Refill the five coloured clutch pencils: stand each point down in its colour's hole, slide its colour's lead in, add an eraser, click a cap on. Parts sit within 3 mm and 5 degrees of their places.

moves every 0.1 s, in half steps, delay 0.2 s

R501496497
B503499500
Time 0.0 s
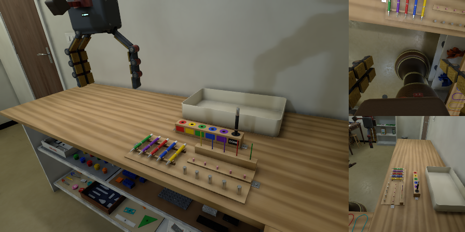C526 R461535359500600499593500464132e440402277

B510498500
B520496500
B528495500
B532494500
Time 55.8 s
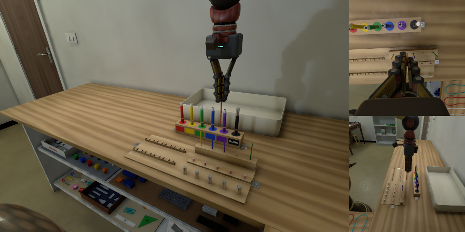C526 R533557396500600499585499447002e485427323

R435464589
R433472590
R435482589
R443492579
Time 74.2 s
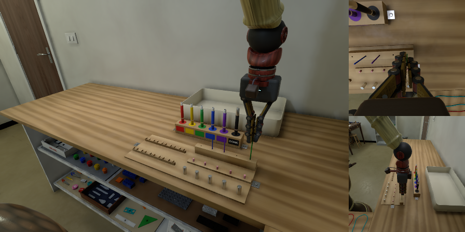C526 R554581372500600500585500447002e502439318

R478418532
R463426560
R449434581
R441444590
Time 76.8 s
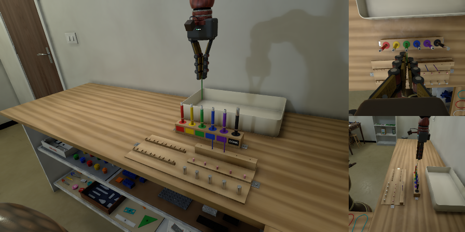C526 R523547424500600500585500447002e480438335

R499526498
R499532498
R499528498
R498526497
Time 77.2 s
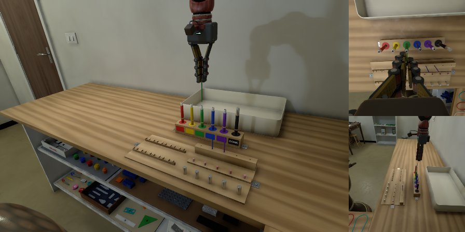C526 R523551424500600500585500447002e481439336

R499528496
R501532497
R502538499
R500544500
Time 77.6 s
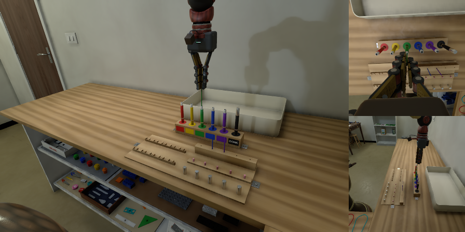C526 R523558424500600500585500447002e481442338

R500548500
R501544497
R501536497
R499526496
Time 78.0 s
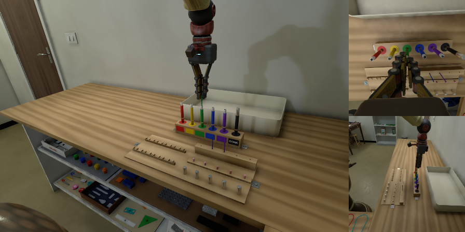C526 R523568425500600500585500447002e483447340

R501514497
R501504497
hold
hold
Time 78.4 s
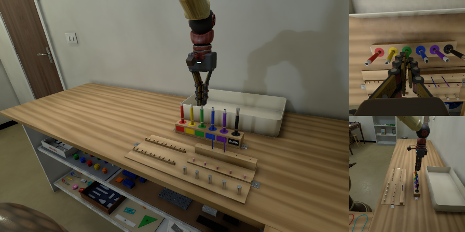C526 R523574424500600500585500447002e483450342

R498496497500500500510
hold
hold
hold
hold
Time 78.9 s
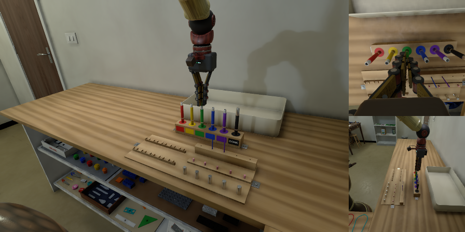C526 R523574424500600500585500447002e483450342

hold
R501494497
R499484496
R498472490
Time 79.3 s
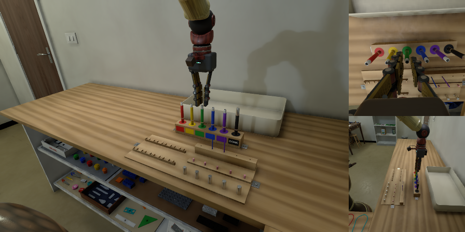C526 R523574424500600500585500447016e483450342

R499468474
R503474452
R511490424
R516506404
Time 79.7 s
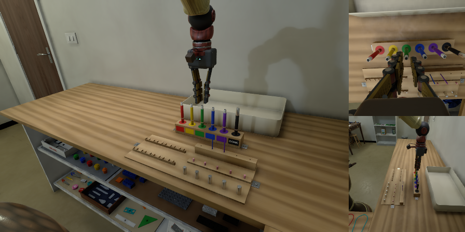C526 R523570423500600500585500447016e483446339

R517522395
R515532399
R510536413
R506534432
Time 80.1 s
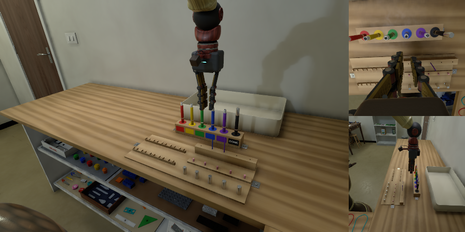C526 R526571404500600500585500447016e484437330

R503530459
R501532480
R501530494
R498532497
